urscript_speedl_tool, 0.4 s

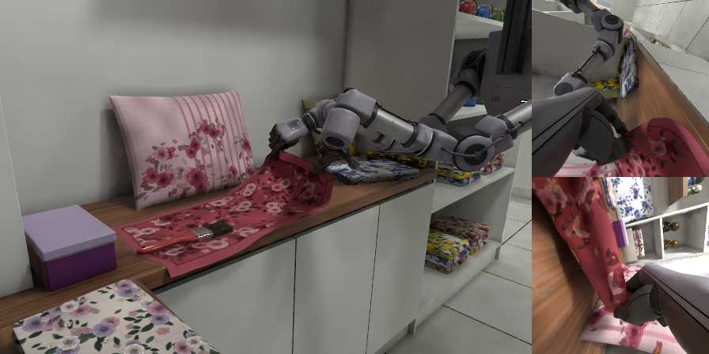R 26 267 1217, -58 75 31, -63 -18 -75, 0, tips 13 43 124, 21 56 125, 5 46 63, -12 43 56, -28 40 51. L 154 266 1040, -45 74 50, -58 18 -79, 1, tips 14 -27 123, 20 -40 122, 5 -45 63, -12 -43 55, -28 -40 51. Base. Camera 376, 0 27 96, 100 -1 0

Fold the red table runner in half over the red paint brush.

speedl(in_tool([0.000, 0.000, 0.000, 0.00, 0.00, 0.00]), a=5) # right
rq_move(255) # right
set_thumb([0.000, 0.000, 0.000]) # right
set_index([0.000, 0.000, 0.000]) # right
set_middle([0.000, 0.000, 0.000]) # right
set_ring([0.000, 0.000, 0.000]) # right
set_little([0.000, 0.000, 0.000]) # right
speedl(in_tool([0.000, 0.000, 0.000, 0.00, 0.00, 0.00]), a=5) # left
rq_move(255) # left
set_thumb([0.000, 0.000, 0.000]) # left
set_index([0.000, 0.000, 0.000]) # left
set_middle([0.000, 0.000, 0.000]) # left
set_ring([0.000, 0.000, 0.000]) # left
set_little([0.000, 0.000, 0.000]) # left
set_base([0.000, 0.001, 0.000])
